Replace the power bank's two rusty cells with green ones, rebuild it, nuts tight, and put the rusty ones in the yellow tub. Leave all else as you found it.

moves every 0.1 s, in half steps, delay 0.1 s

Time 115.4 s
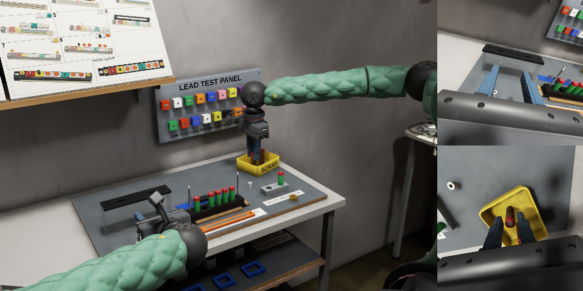C523 R525644577500600500451500587026e648573549 L454629468451517585587500550041e419589316

R502492499
R504474499
R505452496
R509442484
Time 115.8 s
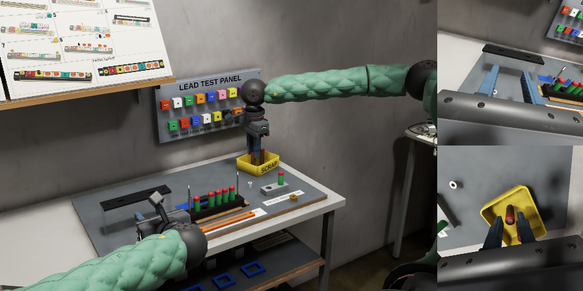C523 R525639577500600500451500587026e649572548 L454629468451517585587500550041e419589316

R516446470
R529464448
R538490427500498500505e535498497
R547506416e544500496
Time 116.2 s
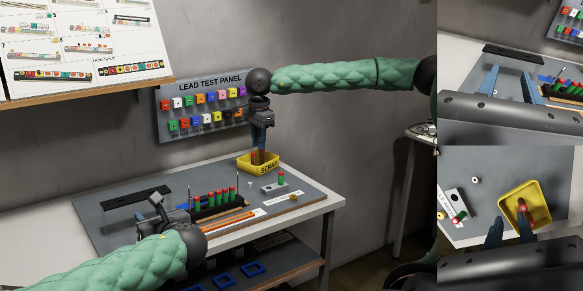C523 R530632568500600501451499587026e654569547 L454629468451517585587500550041e419589316

R549512410e542504497
R549514410e537506496
R545512416
R536510432
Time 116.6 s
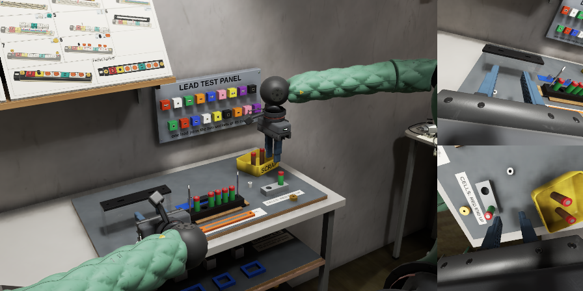C523 R539635550500600501450499587031e665569546 L454629468451517585587500550041e419589316

R525506454
R514502475
hold
hold
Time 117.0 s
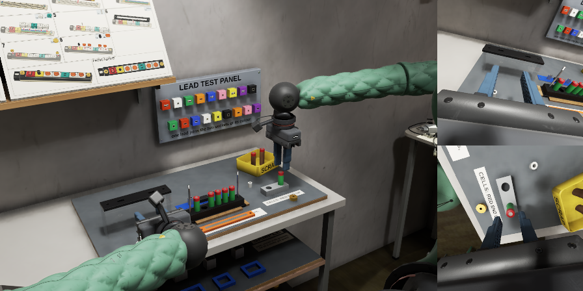C523 R544636542500600501450499587031e670570545 L454629468451517585587500550041e419589316

hold
R499510498
R497522499
R499526498
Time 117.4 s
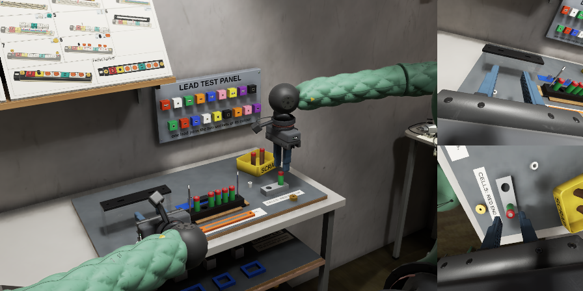C523 R544638542500600500450500587031e670570545 L454629468451517585587500550041e419589316

R500524500
R502522499498500501500e489508504
R502520499
R502510499
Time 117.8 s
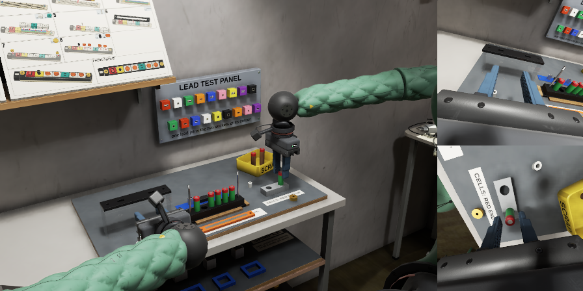C523 R543644542500600500450500587031e669572546 L454629468451517585587500550041e419589316

hold
hold
R501496497500500500482
hold
hold
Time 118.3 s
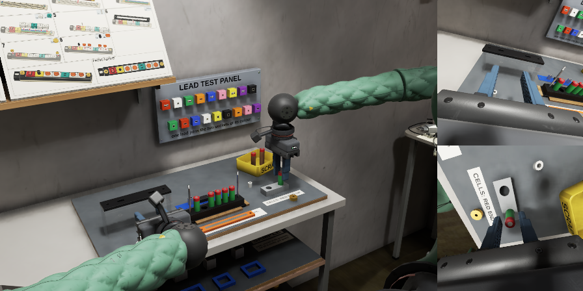C523 R543645542500600499450501587023e669573546 L454629468451517585587500550041e419589316

R502498499
R502490499
R502476499500500500496
R502464499
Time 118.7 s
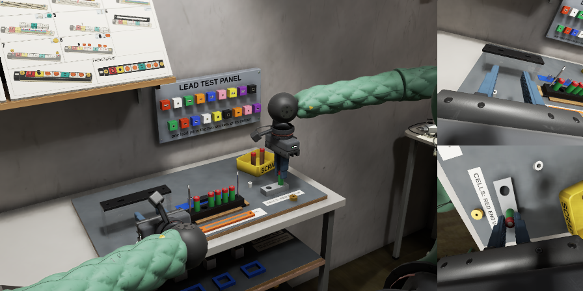C523 R543644542500600499450501587016e669573546 L454629468451517585587500550041e419589316

R502458499
R502464499
hold
R501494497
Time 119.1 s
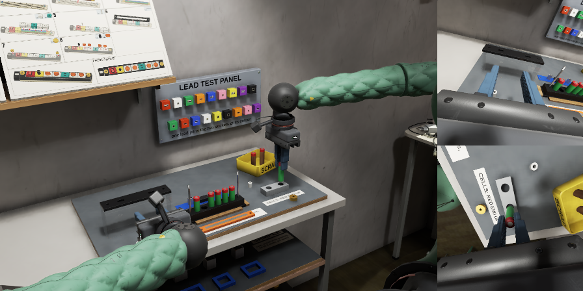C523 R543637542500600499450501587016e670570546 L454629468451517585587500550041e419589316

hold
hold
R502474499
R502448499e492480497
R499424496e491468493
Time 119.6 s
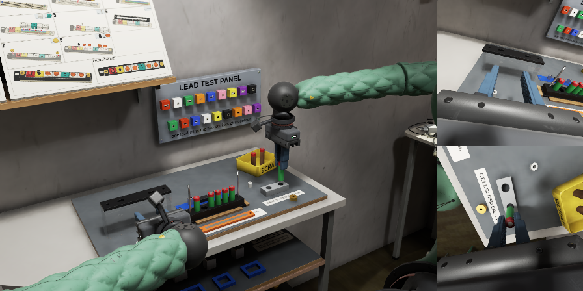C523 R543635542500600499450501587016e670570545 L454629468451517585587500550041e419589316

R493414492e483466494
R478422483
R459444473
R437470460
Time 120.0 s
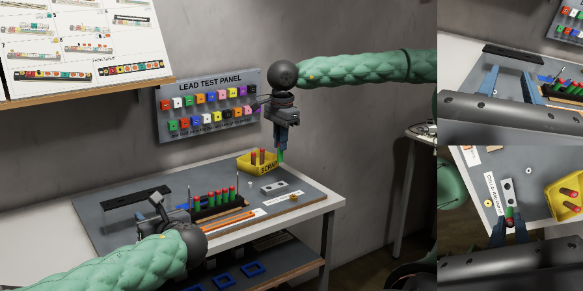C523 R541619540500600499450501587016e668562544 L454628468451517585587500550041e419589316

R419486450e407478504
R412494444e397478501
R411494442501500502500e397484499
R413494441e398488496
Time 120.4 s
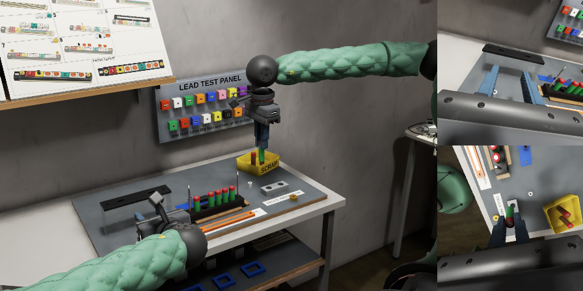C523 R525615531501600499450501587016e651557544 L454629468451517585587500550041e419589316

R411496440e392490492
R412496444e397492488
R415496445e395496485
R415498447e399500483
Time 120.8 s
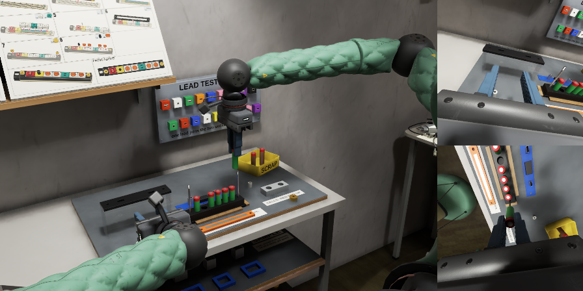C523 R506615518500600499450501587016e630553542 L454629468451517585587500550041e419589316

R422504449499500503500e406504483
R440522461e422514487
R459540473e440524493
R480546486
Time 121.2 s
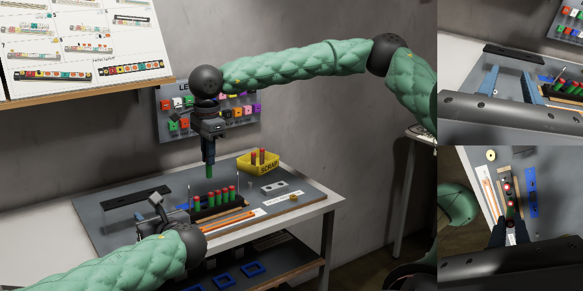C523 R489617508500600499450501587016e612552538 L454629468451517585587500550041e419589316

R493540494
R502522499
R504504499
R504496499
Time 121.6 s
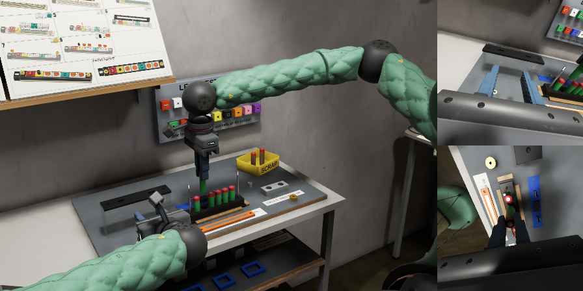C523 R485625506499600499450501587016e608556538 L454629468451517585587500550041e419589316

hold
hold
hold
R503498501
R503498503
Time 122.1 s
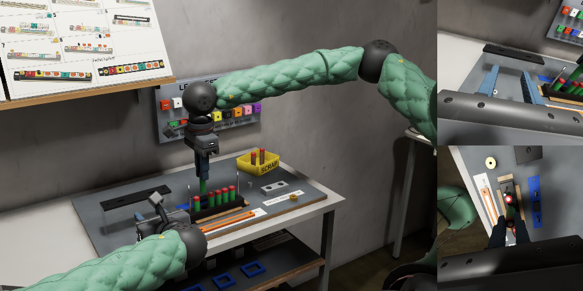C523 R486625506499600499450500587016e608556538 L454629468451517585587500550041e419589316

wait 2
R504496499
hold
R502504499497500499500
R503520501492500497500
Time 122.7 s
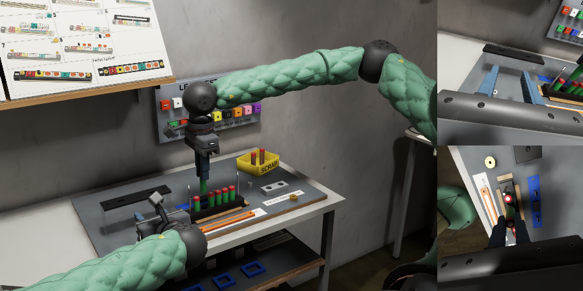C523 R486626506499600499450501587016e608556538 L454629468451517585587500550041e419589316

R503532501490500495500
R501538504489500494500
R501534502489500494500
R502530499492500495500
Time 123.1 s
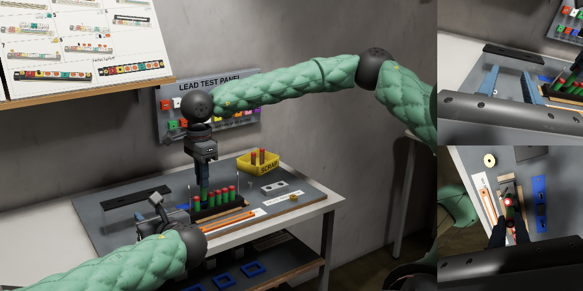C523 R485633507503600491451509586016e607561540 L454629468451517585587500550041e419589316

R502522499494500496500
R503516501
R503510501e487510499
R502504499
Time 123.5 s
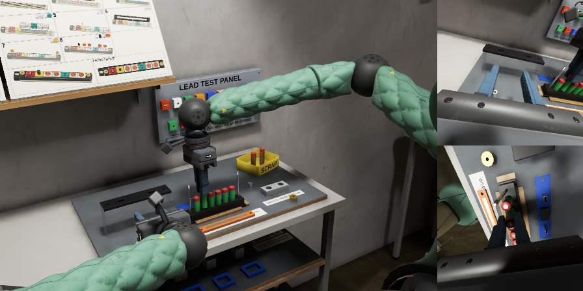C523 R485638507506599488451514586016e605566541 L454629468451517585587500550041e419589316

R502500499
R501500502
R501500504503502503500
R504500499507502506500
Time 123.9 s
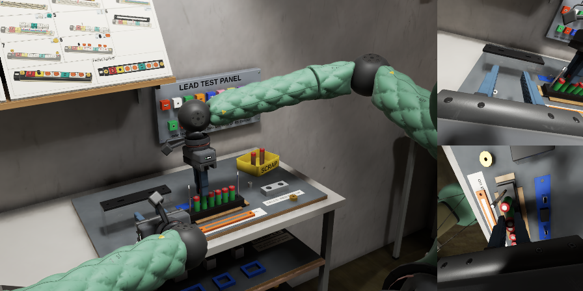C523 R485639507506599488451513586016e605566541 L454629468451517585587500550041e419589316

R505500496512500508500
R506500493514500508500
R506500493511500506500
R505500496508500503500
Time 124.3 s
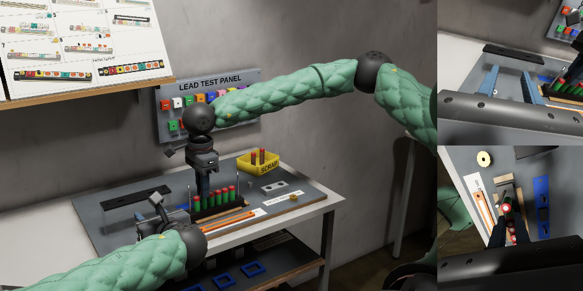C523 R486640506501600496451504587016e606564540 L454629468451517585587500550041e419589316

hold
R502498499500500500500
hold
hold
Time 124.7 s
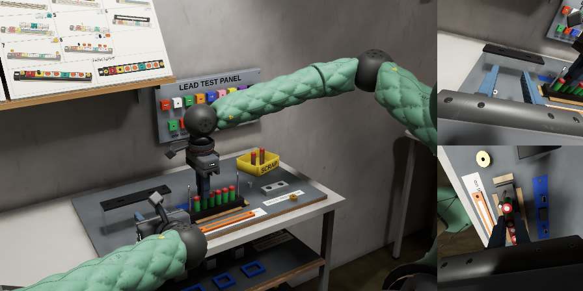C523 R486640506500600499451501587016e606563540 L454629468451517585587500550041e419589316

hold
hold
R504496499
R503496497
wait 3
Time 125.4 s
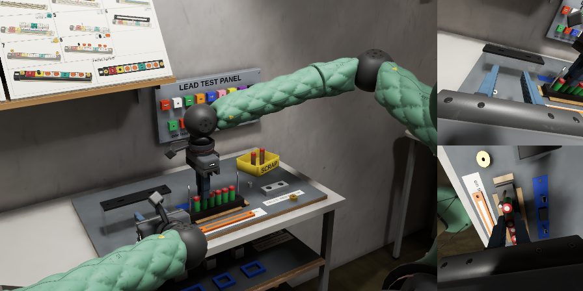C523 R486640506500600499451501587016e606562540 L454629468451517585587500550041e419589316

R502504499 L501496502494496496500
R502510499 L496496506486492491500
R504514499 L493496509478488487500
R504512499 L490496508475484484500
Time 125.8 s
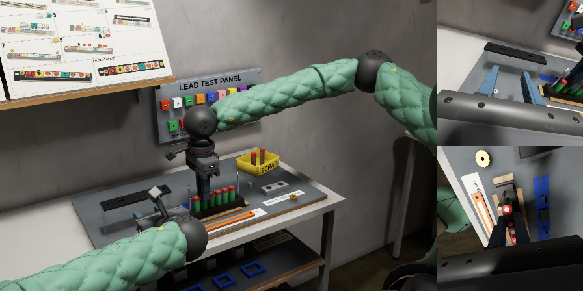C523 R486642506500600499451501587016e606563540 L453629469449525582585500553041e419587318

L492494507471484481500
R502500499500500500510 L492494507471484479500e505450545
L492494507472484478500e505454547
L490494508472482477500e505458547
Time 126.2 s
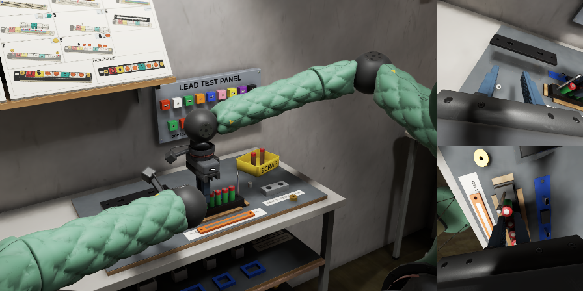C523 R486643506500600499451501587016e606564540 L450628471445548568578500562041e419578325

L492494507474482476500e505466545
L495494508475484475500e506470545
L494494507475484475500
R504496499 L496492506475482475500
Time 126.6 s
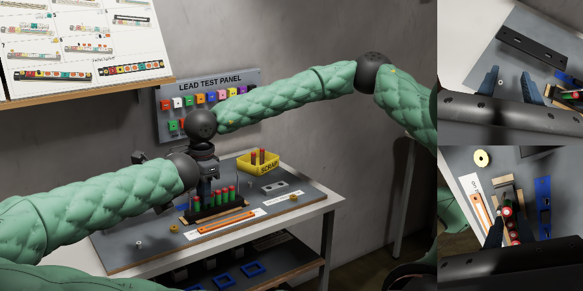C523 R486643506500600499451501587026e606564540 L448628473449571548569499573041e421568335

L496492506475482475500
R504492499 L496494506477482474500
R502472499 L495496504482478475500
R506452498e498482494 L497498503482476475500
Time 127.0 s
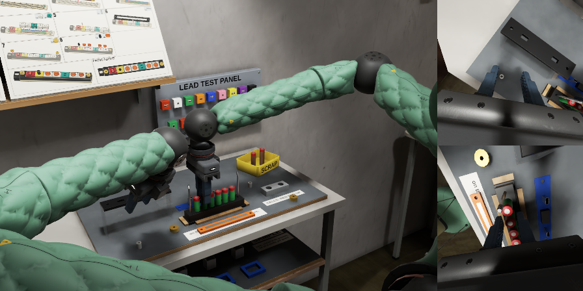C523 R486642506500600499451501587026e606564540 L446627474458585531559500581041e422564340

R516446492 L501498502484476476500
R530456482500500500511 L500500500486474475500
R549486471 L499504498489470476500
R562518461502500499500 L500506500492468479500e501506532
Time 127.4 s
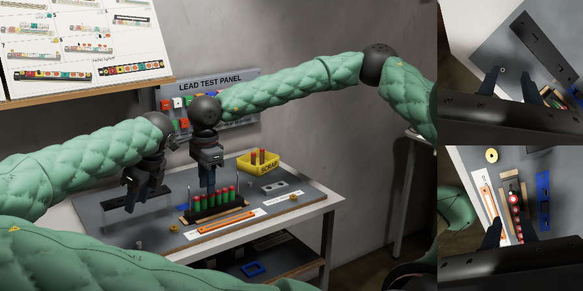C523 R490633503499600499451500587037e609559540 L446628474470594514543500590041e422563346

R559550464 L504506499493468481500
R549568471 L503508497494466483500
R530566482e497532510 L502512495496464484500
R512546493 L500514496499464487486
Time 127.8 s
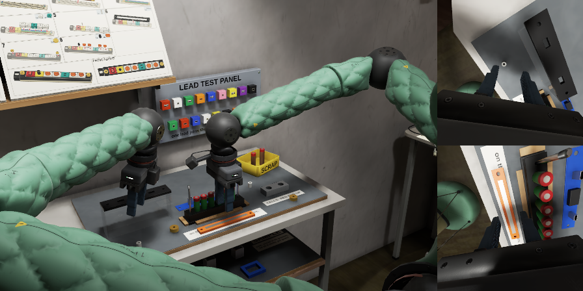C523 R501645496500600500451500587037e615561542 L446630474481598503519500598041e422564350

R503522497 L502514493500464489500
L503514492500464489500e499512513
L506516493501464491500e498512511
L506518493501462491500e497514510
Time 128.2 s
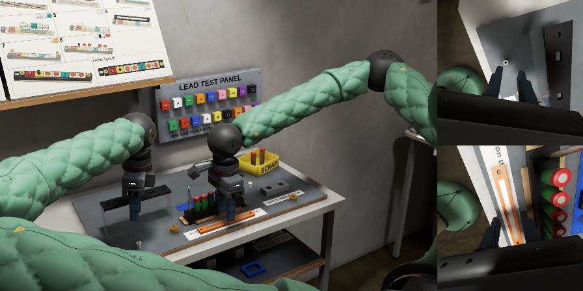C523 R501650496500600500451500587037e615564543 L446634472490599499492500600027e422567350

R503498501 L504522494501462491500
L504526494501462491500
L504532494503464492500
L504534494504468494500
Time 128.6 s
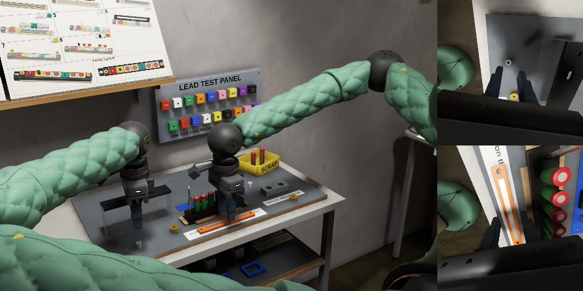C523 R501650496500600500451500587037e615564543 L446640471496600498465500594027e421569350

L504536494502476495500
L503534497501486497500e497516508
L502520499
L503502501500498500500
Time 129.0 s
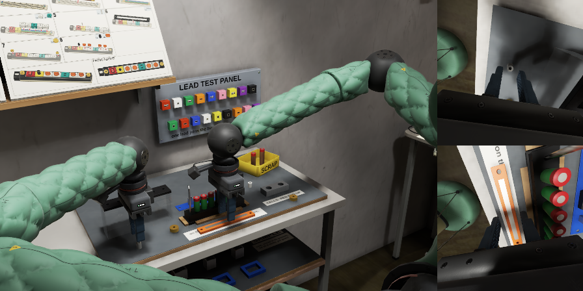C523 R501650496500600500451500587037e615564543 L446648471500600500451500587027e420573348

hold
hold
R502510499
R504522499
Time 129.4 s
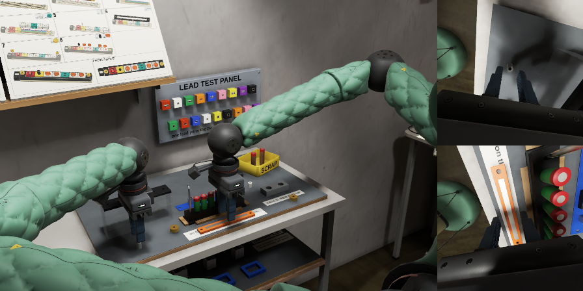C523 R501650496500600500451500587037e615564543 L446648471500600500450500587027e420573348

R504524499
R502518499
R502510499
hold
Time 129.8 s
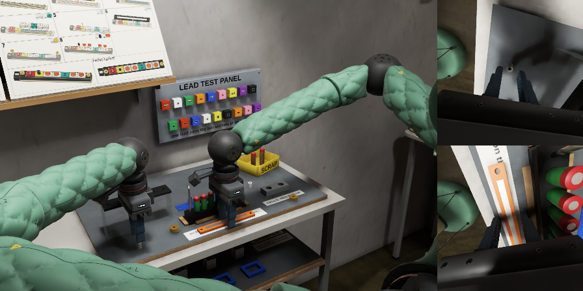C523 R501655496500600500451500587037e614567543 L446648471500600500450500587027e420573348

hold
R502498499500500500482
hold
hold
R504496499500500500495
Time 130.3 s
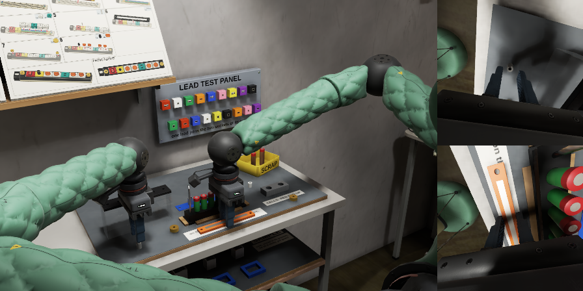C523 R501655496500600500451500587022e614567543 L446648471500600500450500587027e420573348

R504492499
R502484499
R502476499
R503472501
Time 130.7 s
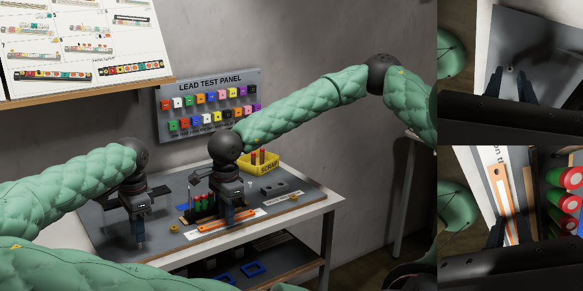C523 R501653496500600500451500587021e614566543 L446648471500600500450500587027e420573348

R503476501
hold
hold
hold
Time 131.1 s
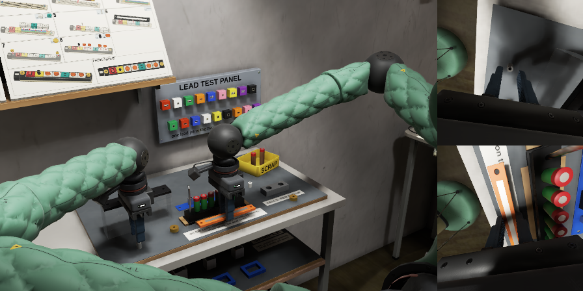C523 R501650496500600500451500587021e615565543 L446648471500600500450500587027e420573348

hold
R502472499
R502446499e502480495
R503420501e505468492 L504496499
R500408506e505468490
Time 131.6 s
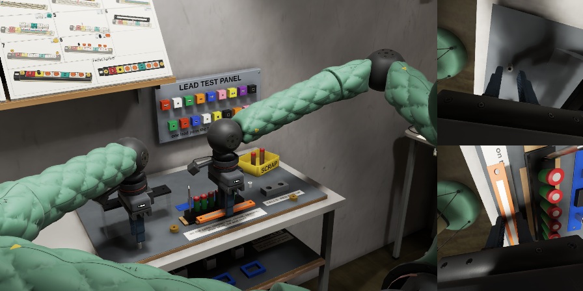C523 R501645496500600500451500587021e616562542 L446648471500600500450500587027e420573348

R490410523e501474491
R478428543e493486494
R471450554500498500500e484502498
R468466557e480506497
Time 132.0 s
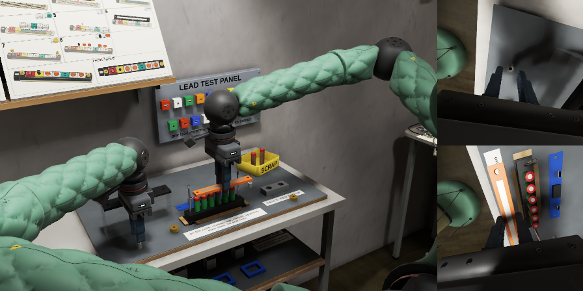C523 R499628500500600500451500587021e618555540 L446648470500600500450500587027e420573348

R479490540
R490504523
hold
R501500502
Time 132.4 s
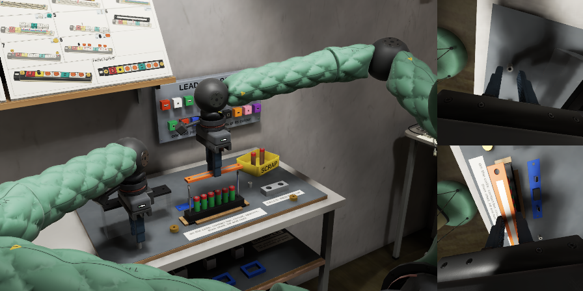C523 R493625510500600500450500587021e616555540 L446648471500600500450500587027e420573348

hold
hold
R502500499
R502504499
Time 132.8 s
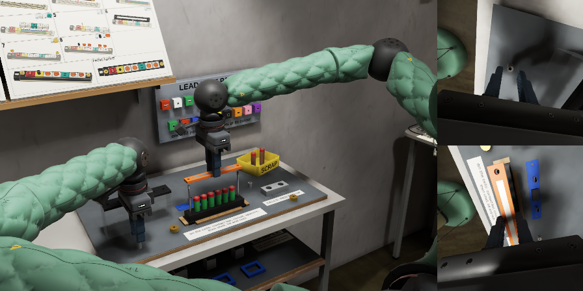C523 R493625510500600500450500587021e616555540 L446648471500600500450500587027e420573348

R503508501
R504508500
R504508499
R502508499
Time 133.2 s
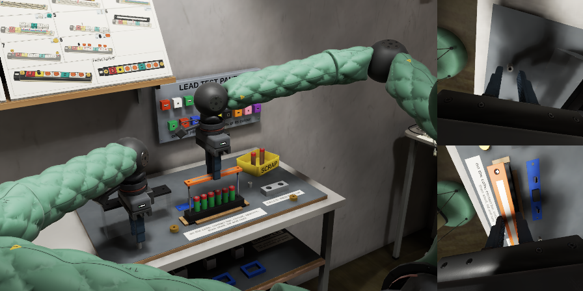C523 R493627510500600500450500587021e615556540 L446648471500600500450500587027e420573348

R502508499
R502508499
R502508499
R504508499
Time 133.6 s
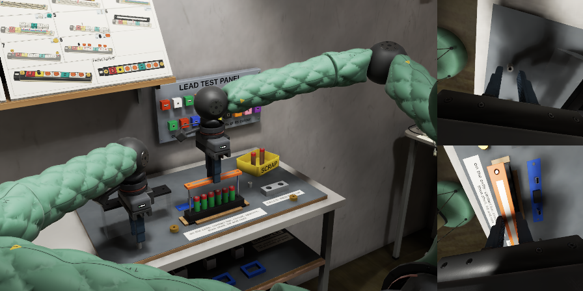C523 R493630510500600500450500587021e615557541 L446648471500600500450500587027e420573348

R504508499
R503508501
R503508501
R504510499
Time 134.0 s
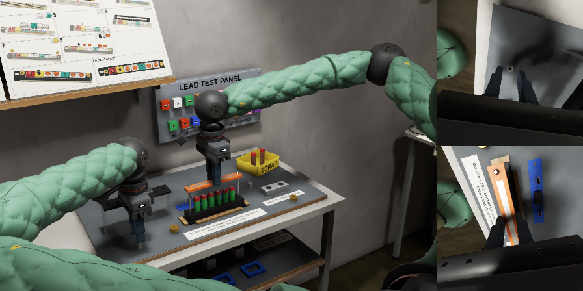C523 R493632510500600500450500587021e615559541 L446648471500600500450500587027e420573348

R504510499
R502508499
R502508499
R502508499
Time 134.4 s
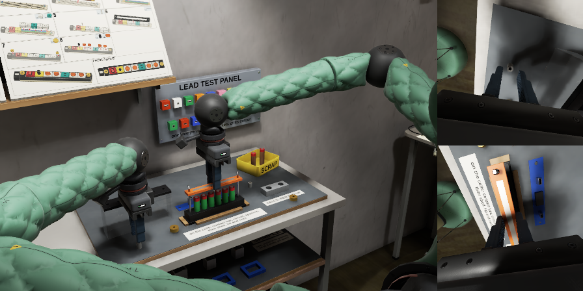C523 R493635510500600500450500587021e614560541 L446648471500600500450500587027e420573348

R504508500
R504508499
R502508499
R502508499
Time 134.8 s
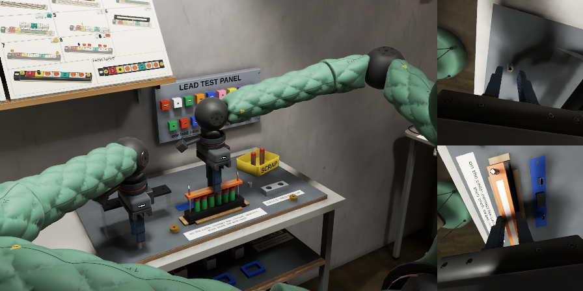C523 R493637510500600500450500587021e614561542 L446648471500600500450500587027e420573348

R502506499
hold
hold
R504498500500500500510
hold
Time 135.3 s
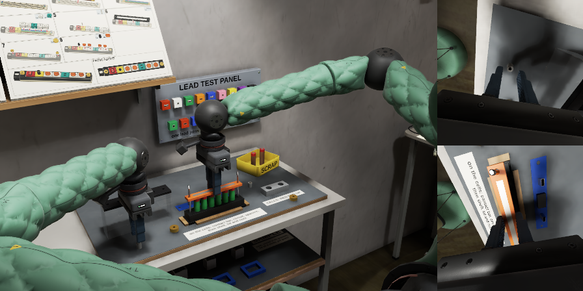C523 R493639510500600500450500587021e614562542 L446648471500600500450500587027e420573348

hold
R502498499
R502494499
R501476502e492494497
R498456505e493486494
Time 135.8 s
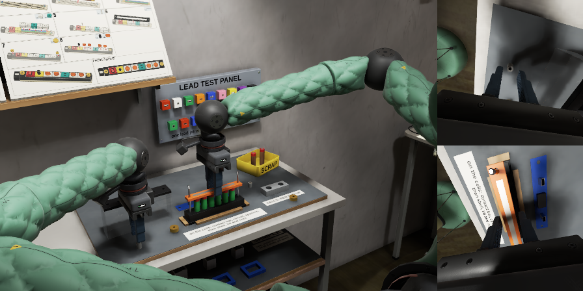C523 R493639510500600500450500587031e614562542 L446648471500600500450500587027e420573348

R494456517e490492495
R484472532e484506498
R476504550e475522501
R470532561e467538504
